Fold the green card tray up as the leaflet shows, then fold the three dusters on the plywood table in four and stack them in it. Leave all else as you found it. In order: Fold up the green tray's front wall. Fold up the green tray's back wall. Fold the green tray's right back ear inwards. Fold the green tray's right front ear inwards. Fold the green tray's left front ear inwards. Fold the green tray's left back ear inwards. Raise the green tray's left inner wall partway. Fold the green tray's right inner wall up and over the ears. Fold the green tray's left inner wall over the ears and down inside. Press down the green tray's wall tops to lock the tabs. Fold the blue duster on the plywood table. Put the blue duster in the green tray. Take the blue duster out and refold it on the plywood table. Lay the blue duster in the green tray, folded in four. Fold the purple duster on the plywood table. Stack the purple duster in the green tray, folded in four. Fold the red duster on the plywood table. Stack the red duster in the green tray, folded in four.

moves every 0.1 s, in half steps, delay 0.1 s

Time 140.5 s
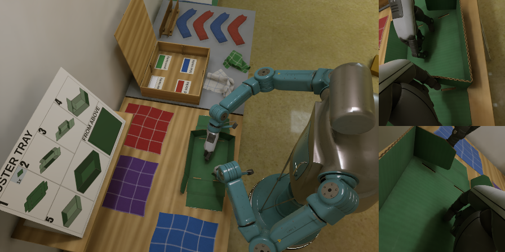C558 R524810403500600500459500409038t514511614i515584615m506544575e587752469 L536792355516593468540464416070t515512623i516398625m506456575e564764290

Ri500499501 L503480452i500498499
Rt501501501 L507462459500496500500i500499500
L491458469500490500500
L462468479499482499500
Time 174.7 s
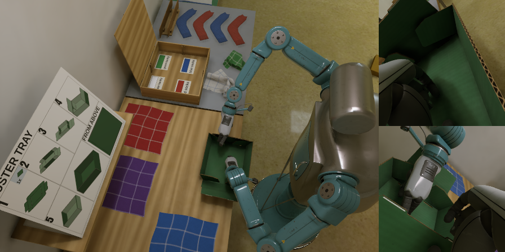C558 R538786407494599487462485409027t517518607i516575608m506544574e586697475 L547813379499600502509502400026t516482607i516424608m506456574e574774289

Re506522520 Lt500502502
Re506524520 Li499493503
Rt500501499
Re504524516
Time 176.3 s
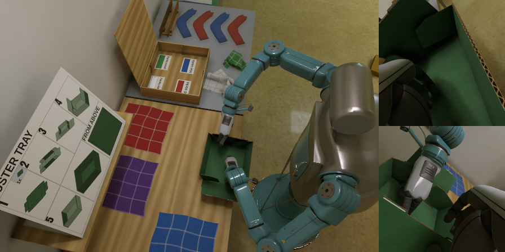C558 R538786407494599487462485409026t518519606i516575608m506544574e594730490 L547813379499600502509502400026t516482607i516424608m506456574e574774289

Li499495502
hold
R497504497 Li499495503
R494510492504500499500
R494516486510500496500t499501500 Li499496503
R494520483511500494500
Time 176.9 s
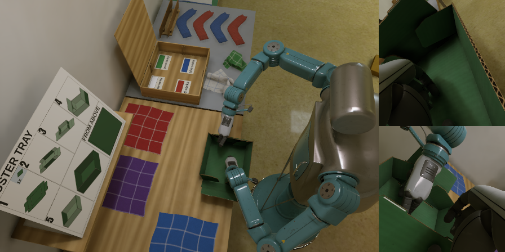C558 R538786406495599489462488408026t517519606i516575608m506544574e593730489 L547813379499600501509501400026t516482606i516424607m506456574e574774289

R494522483511500494500t499500500
R493522484510500496500
R494524486510500496500
R496526487511500494500 Lt500501502
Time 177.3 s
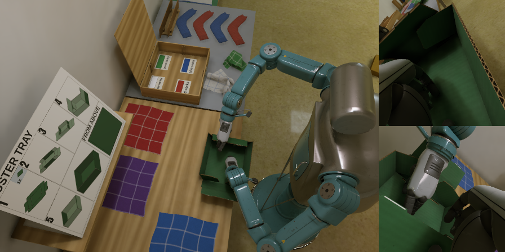C558 R537790403498600497462496408026t517519606i516575608m506544574e588729484 L547813379499600501509501400026t516482606i516424607m506456574e574774289

R496526490511500494500
R496526493510500496500
R497524494508500497500 Li499497503
hold
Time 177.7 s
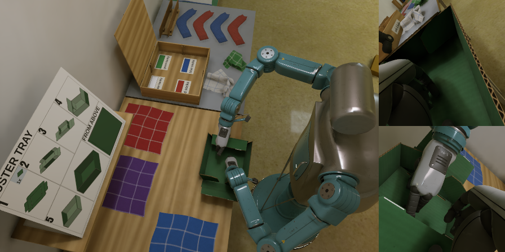C558 R537794401502600504462505408026t516519606i516575608m506544574e585729479 L547813379499600501509501400026t516482606i516424607m506456574e574774289

hold
R499510504t500499501
R500510508
R500508511
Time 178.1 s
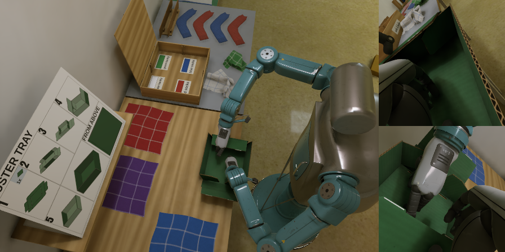C558 R537794401502600506462506408026t516519606i516575608m506544574e584729478 L547813379499600502510502400026t516482606i516424608m506456574e574774289

R501508516
R501506516t500498501
R501506516
R501506513t500498501 Li499497503
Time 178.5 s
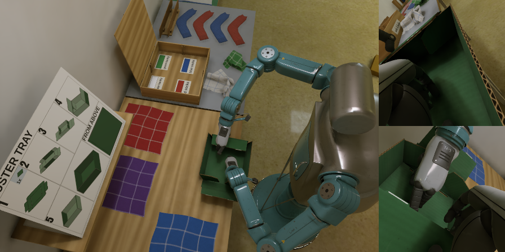C558 R537795404502600506462506408026t516519606i516575608m506544574e585729479 L547813379499600501509502400026t516482606i516424608m506456574e574774289

R501506510
hold
Lt500500502
R499506504
hold
Rt501498501
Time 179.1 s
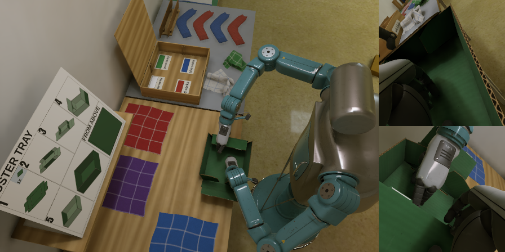C558 R537795405502600506462506408026t516519606i516575608m506544574e586729481 L547813379499600502509502400026t516482607i516424608m506456574e574774289

R499500504 Lt501499501
R501490507
R501482510
R501478513t500501500
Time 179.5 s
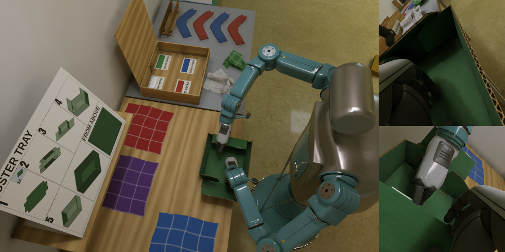C558 R538793406502600506462506408028t517517607i516575608m506544574e586728481 L547813379499600502509502400026t516482606i516424608m506456574e574774289

R501476513496500501500t499501499
R503476517493500501500
R504476521492500503500
R506474523490500504500t500501500 Li499498502
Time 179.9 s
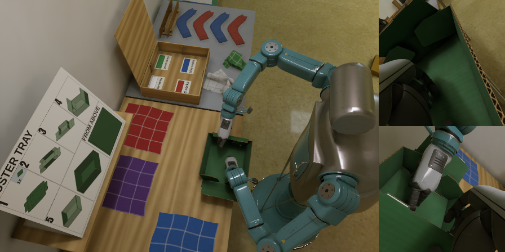C558 R539788409501600502462503408027t516518607i516575608m506544574e589726485 L547813379499600502509502400026t516482606i516424608m506456574e574774289

R504474524490500504500
R507476527490500501500
R509476528490500501500
R509478531490500501500
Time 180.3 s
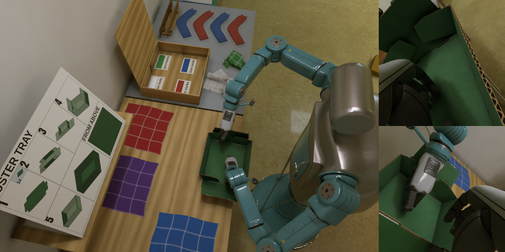C558 R540782414498600495462495408027t516518607i516575608m506544574e595726491 L547813379499600502509502400026t516482606i516424608m506456574e574774289

R509480534490500504500
R510484538489502506500 Lt501499501
R511484542487504504500
R513486549487504504500
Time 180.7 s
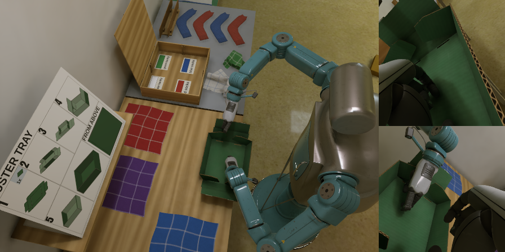C558 R543777421494599487461486409026t516519607i516575608m506544574e603727498 L547813379499600502509502400026t516482606i516424607m506456574e574774289

R513486552487504504500
R514488557487506504500
R514490557486506506500
R514492557486506506500 Lt502499501
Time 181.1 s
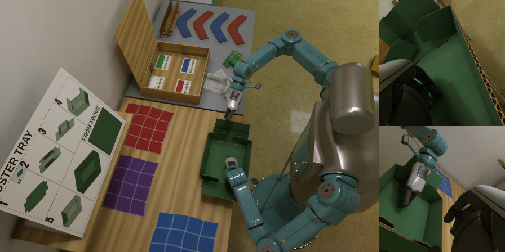C558 R546774432489597478458476412026t516519607i516575608m506544574e615728505 L547813379499600502509502400026t516482606i516424607m506456574e574774289

R514494557484508507500 Li499499502
R516496555483510509500
R520498554482512510500
R521500552480512509500
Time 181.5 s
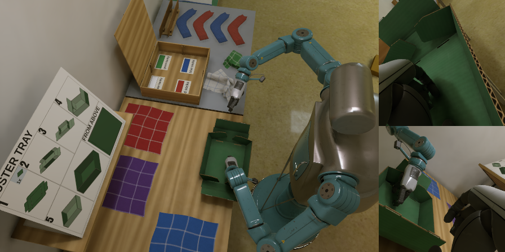C558 R550772443481593468455463419026t516519607i516575608m506544574e629730510 L547813379499600501509502400026t516482606i516424607m506456574e574774289

R516500541484510507500
R504500521
R499502504 Lt502498501
hold
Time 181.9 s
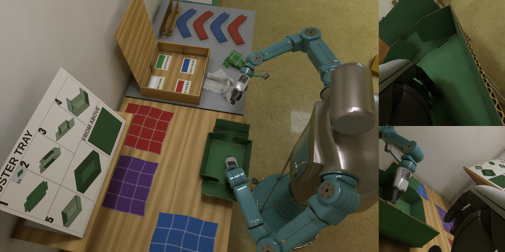C558 R553772450475589462452454425026t516519607i516575608m506544574e639731512 L547813379499600501509502400026t516482606i516424607m506456574e574774289

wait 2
Li499500502
Rt500499501i500501502
Rt501495508i500507510m499500511
Rt502486515i501518516m498509531
Rt499476515i503524514m498537547
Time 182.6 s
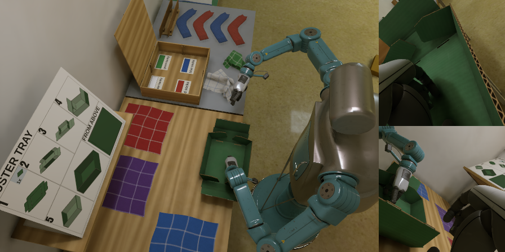C558 R553772450475589462452454425031t517516612i516580615m506543581e639731512 L547813379499600501509502400026t517482606i516425607m506456574e574774289

Rt498475509i504518507m498560538
Rt499484502i504508501m500553519
Rt499494499i503504499
Rt500498499m500510499
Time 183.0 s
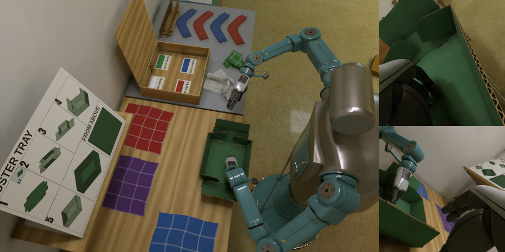C558 R552772450475589462452454425096t516490624i520603625m504601626e639731512 L547813379499600502509502400026t517482606i516425607m506456574e574774289

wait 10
Lt502498502
hold
hold
hold
R501518504500490500500
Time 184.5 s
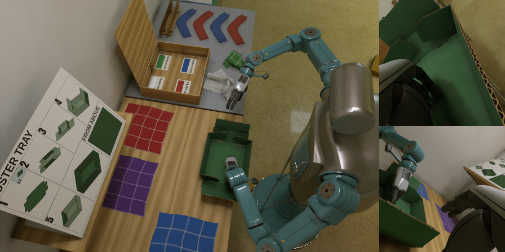C558 R553772450475589462452454425096t516488623i521605625m504606625e639731512 L547813379499600501509501400026t517482606i516425607m506456574e574774289

R507536507500480500500
R507546507500474500500
R504546504500474500500
R500548500500478500500 Lt501498501
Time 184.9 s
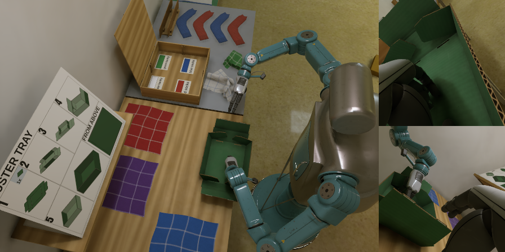C558 R554779451481589458464454419096t516488623i521605625m504606625e637734511 L547813379499600501509501400026t517482607i516425607m506456574e574774289

R499550499501484499500
R497550494501492499500
R496548490
R493528479500498500500 Li500499503
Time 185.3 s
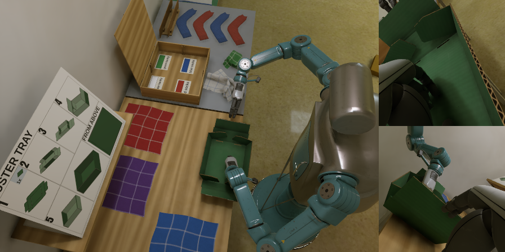C558 R555789450485589457472454416096t516488623i521605625m504606625e631739509 L547813379499600501509502400026t517482606i516425607m506456574e574774289

R490508470500496500500e479502493
R489492466500496500500
R487488465500496500500
R487488462503496500500 Li499499502
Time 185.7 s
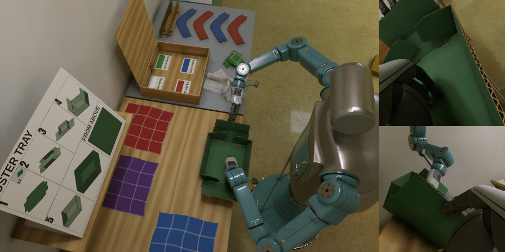C558 R553790444486589456474454415096t516488623i521605625m504606625e628741507 L547813379499600502509502400026t517481606i517425608m506456574e574774289

R486488458504494499500
R487492456504494499500i500502499
R486496458504496499500
R489500460504496499500 Lt500498502
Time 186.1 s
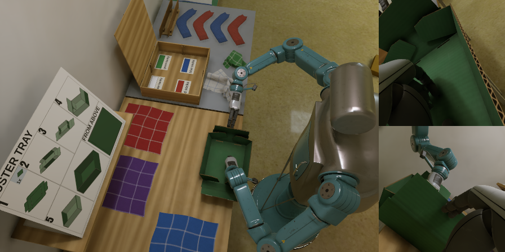C558 R550788435489590458477457413096t516488623i521604625m504606625e622740505 L547813379499600502509502400026t517481606i516425607m506456574e574774289

R489504463504496499500
R487510465504494499500i500503499m501501500
R489512469504496499500
R493508482 Lt500499501
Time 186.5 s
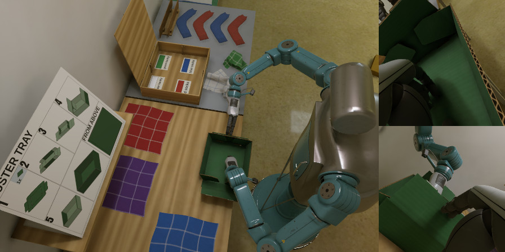C558 R548789427491592461480460411096t516488623i521603625m504606625e615741503 L547813379499600501509502400026t517481607i516425607m506456574e574774289

R497504494m500501500
hold
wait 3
R497504500 Lt500499502
Rm500501500
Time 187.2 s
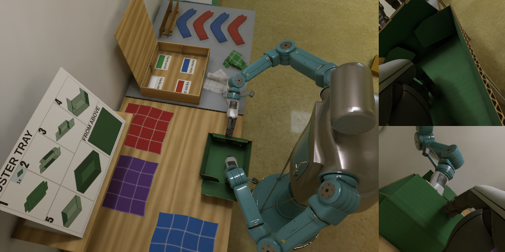C558 R548790426491592461480460410096t516488623i521605625m504606625e614741502 L547813379499600502509502400026t517481606i516425607m506456574e574774289

hold
hold
hold
hold
hold
hold
hold
Rm499500500
hold
Rm499499500
hold
hold
hold
hold
hold
Rm501500500
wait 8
Lt499500502
hold
Rm500500501
Li499498503
hold
hold
Li499498502
hold
Rm500501499
Lt499500501
hold
hold
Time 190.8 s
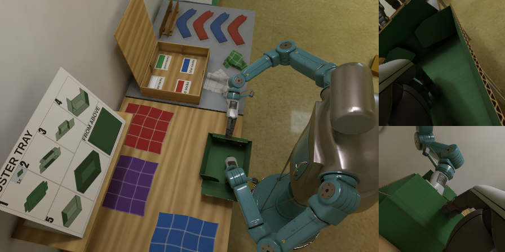C558 R548790426491592461480460410096t516488623i521605625m504606626e614741501 L547813379499600501510502400026t516481607i516425608m506456574e574774289

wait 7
Rm499500500
hold
hold
hold
hold
hold
Lt499500502
Rm500500501
Rm501500501
hold
hold
hold
hold
Rm500500499
hold
Li499498503
Rm500501500
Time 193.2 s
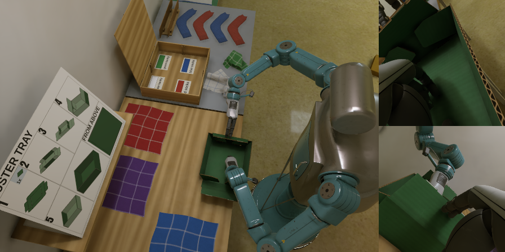C558 R548790426491592461480460410096t516488623i521605625m504606625e614741501 L547813379499600501510502400026t516481606i516425607m506456574e574774289

hold
hold
hold
Li499497502
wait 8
Lt499501502
hold
hold
hold
hold
hold
Lt500501501
hold
hold
hold
Rm501501501
hold
R499502499501498499500t500510502i500496501m500496500
R497504494503498500500t500515502i500490501m500490500
R496504490504500499500t500515501i500489500m500488499
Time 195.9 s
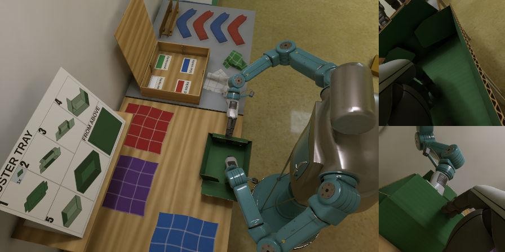C558 R548790426492592462480461410095t516493624i521601626m504604626e613741501 L547813379499600501509502400026t516481606i516425607m506456574e574774289

R496504490504500499500t499505500i500492499m500489500
R496506490506500500500t499503500i500499499m500495500
R496508490507500499500i500497500m500495500 Lt499502502i499498503
R496508487t500506500m499500500
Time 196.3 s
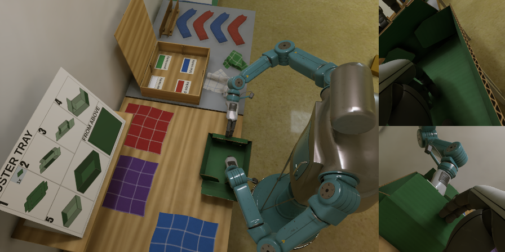C558 R547791424492593465480464409075t515503625i521592625m504593625e611740501 L547813379499600501509502400026t516481606i516425607m506456574e574774289

R496508487504500499500t501510500i500494501m500499500
R496510487504500499500t501515500i500491501m500497500
R496512487504500499500t500497500i500499500m500498500
R496516487504500499500
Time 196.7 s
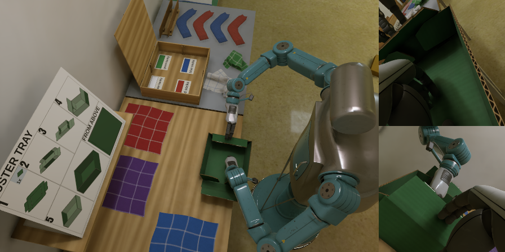C558 R547792421493594467480466408059t516514625i521587626m504590625e609740499 L547813380499600502510502400026t516482606i516425608m506456574e574774289

R496518487504500499500 Li499497503
R496516487504500499500i500503499
Lt500501502
R497514494i500505500
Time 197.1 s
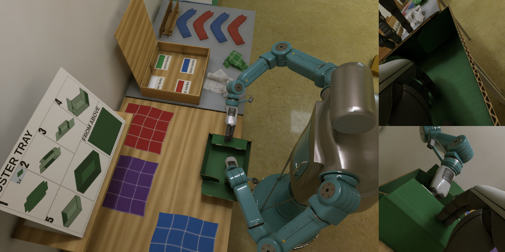C558 R546793419493595469480468408066t515505625i521585625m504587625e607740498 L547813380499600502510502400026t516482607i516425608m506456574e574774289

Ri500506500m500503501 Li499496502
hold
Ri500506500m499504501
R499514499i500507501 Lt500501501
R500514503i500506500m499505502
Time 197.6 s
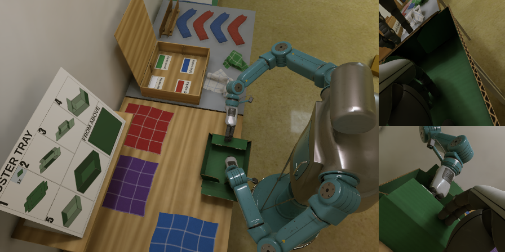C558 R546793419492595468480467408067t515505625i521587625m505587624e607740498 L547813379499600501510502400026t516482606i516425607m506456574e574774289

R500514506m499505502
R500514508i500502500m499504502
R500514511i500497500m499504502
R501514513i500496500
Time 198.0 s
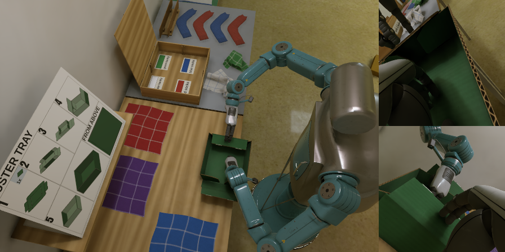C558 R546793420492595468480467408073t515505625i521594625m504591625e608740499 L547813379499600501510502400026t516481606i516425607m506456574e574774289

R500514514i500496500m499499501
R501514516
R501512516m500493500
R501512516m500490500
